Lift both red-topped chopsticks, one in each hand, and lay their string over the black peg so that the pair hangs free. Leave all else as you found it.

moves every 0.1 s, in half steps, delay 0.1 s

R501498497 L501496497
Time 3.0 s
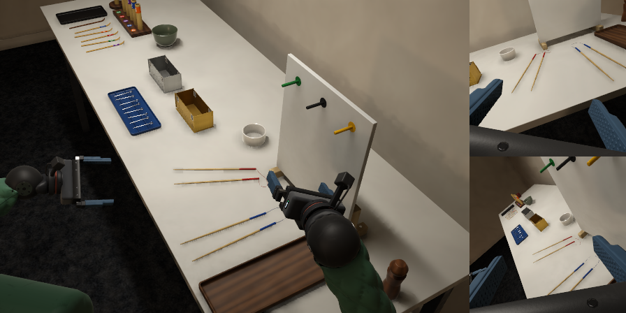C542 R538673425484528594594533506110e599760325 L422728478592526530516543411110e273752394

R501494497 L501494497
R501488497e498494501 L501488497e502490505
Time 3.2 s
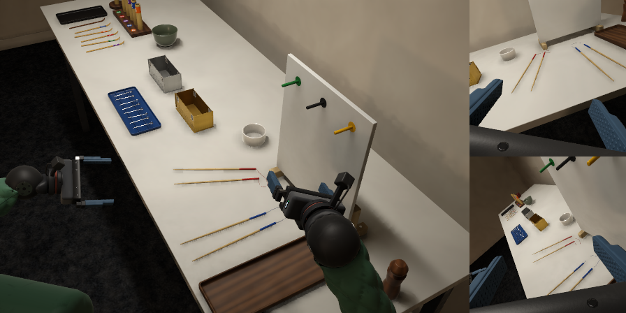C542 R538673425484529594594533506110e599760325 L422728478592526529516543411110e273752394

R500480496e497486499 L498478496e502482505
R500470496e497476499 L500468496e502470505
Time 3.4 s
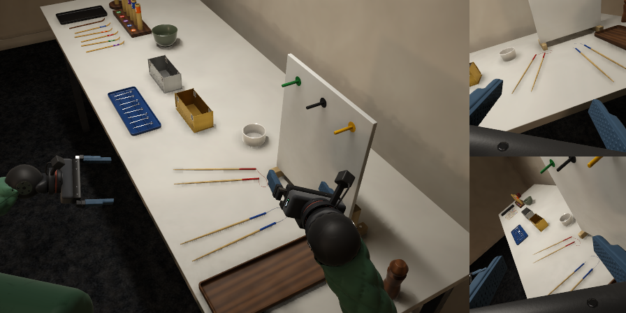C542 R538672425484529594594533506110e599760325 L422726479592526529516543411110e273752394

R500462496e496470500 L500462496e502464505
R501452497e496460502 L501454497e503454507
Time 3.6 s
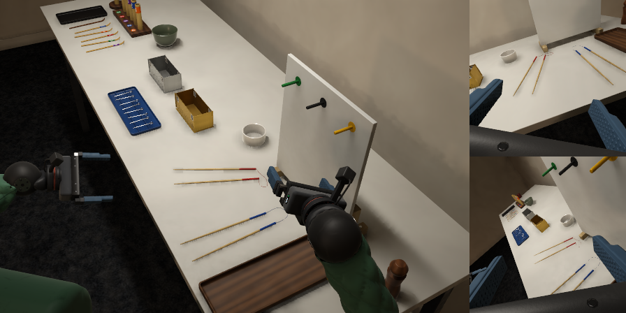C542 R538669425484528594594533506110e599757325 L422723478592526529516543411110e273749394

R501448497e497454503 L499448498e501450508
R501440497e500448509 L501440497e501446513
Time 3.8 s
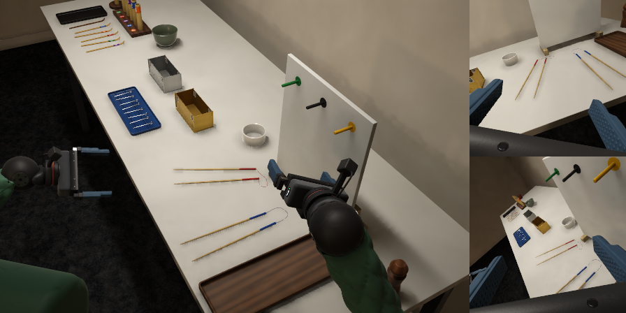C542 R538664425484528594594533506110e599752325 L422718478592526529516543411110e273745394

R501444497e499452507 L501442497e502450510
R501450497e498456501 L501448497e503452507
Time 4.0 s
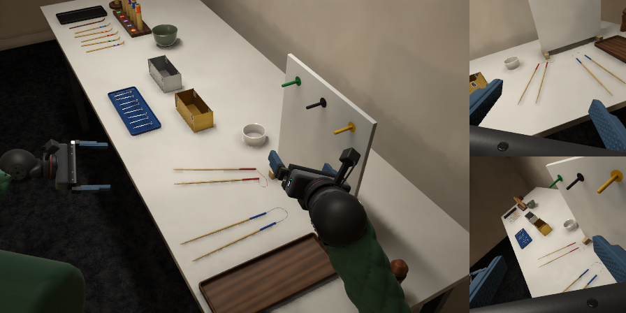C542 R538657425484528594594533506110e600747326 L422712478592526529516543411110e273739394

R500452496e497458499 L500450496e502452505
R502450495e498458501 L500450496e502452505
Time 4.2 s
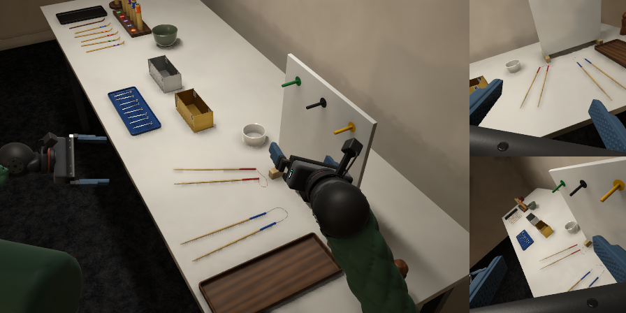C542 R538653425484529594594533506110e600741326 L422708479592526529516543411110e273734395

R500450496e497458503 L500450496e503452507
R501454497e498460501 L501454497e503454507
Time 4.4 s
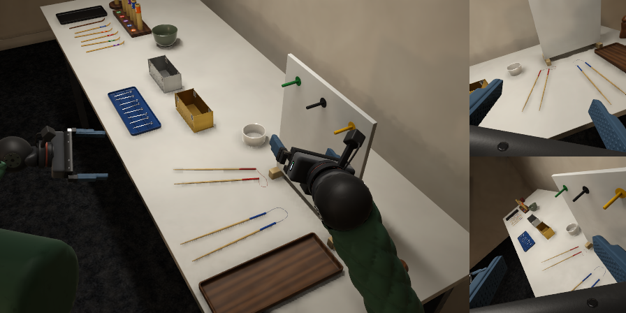C542 R538648425484528594594533506110e600737326 L422702478592526529516543411110e273729394

R501454497e498460501 L501454497e503454507
R503452497e498458501 L501450497e503454507
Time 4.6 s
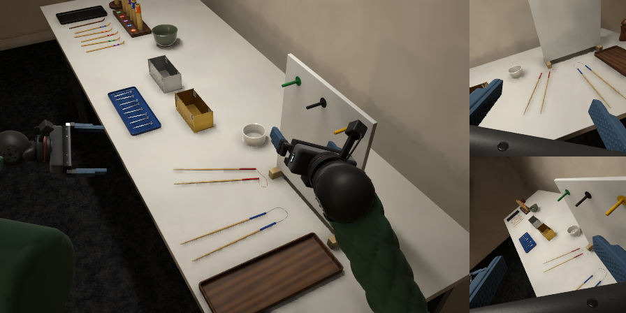C542 R538643425484529594594533506110e600732326 L422698478592526529516543411110e273725394

R500454496e496460502 L500452496e503454507
R500454496e496460502 L500452496e503454507
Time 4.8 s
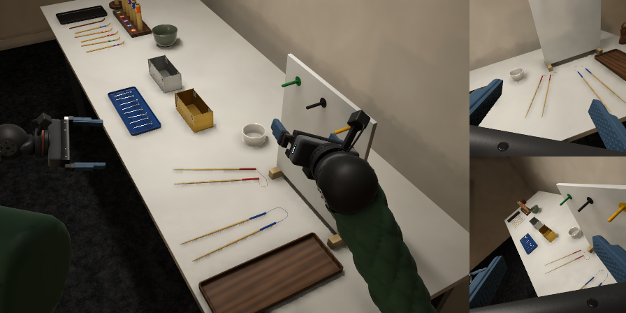C542 R538640425484529594594533506110e600727326 L422694479592526529516543411110e273720395

R500456496e496462500 L501454497e503456507
R501452497e498460501 L501452497e503454507
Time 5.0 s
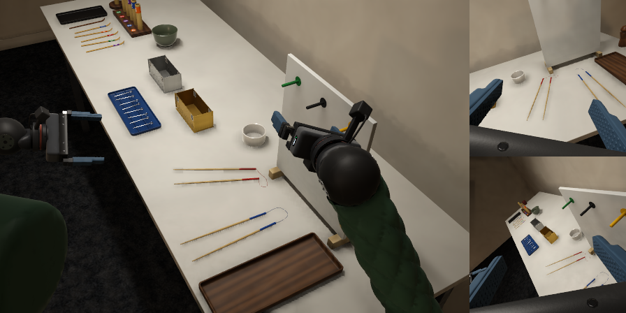C542 R538634425484529594594533506110e600723326 L422689478592526529516543411110e273715394

R501452497e498458501 L501452497e503452507
R503452497e498458501 L498450496e501452508
